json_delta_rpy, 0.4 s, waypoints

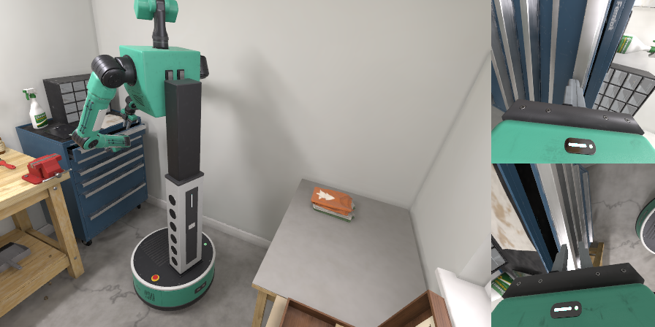R 634 -61 1009, 37 11 -92, -88 -27 -38, 22. L 620 114 913, 89 27 -36, 35 10 93, 0. Base. Camera -1133 772 1740, 54 -70 -47, -75 -65 10

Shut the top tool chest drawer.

{"right": {"position": {"x": 0.2, "y": -0.2, "z": -0.1}}, "left": {"position": {"x": 9.0, "y": 2.4, "z": -1.0}, "rotation": {"roll": -0.1, "pitch": 0.1, "yaw": -0.2}}, "base": {"forward": -0.1, "left": 0.0, "turn_left": 0.0}}
